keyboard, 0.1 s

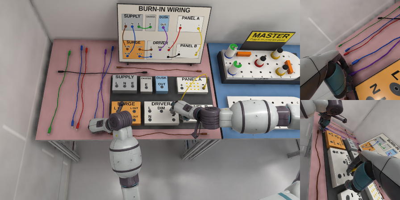R 235 1117 431, 3 99 16, -75 -8 65, 24, tips 21 36 154, 34 80 155, 9 80 154. L -180 1209 362, -1 100 -1, 100 1 1, 0, tips 24 -45 132, 27 -70 135, 9 -56 79. Base. Camera 1201, 7 91 41, 100 -7 0

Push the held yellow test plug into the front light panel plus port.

R> a2 f8 x1
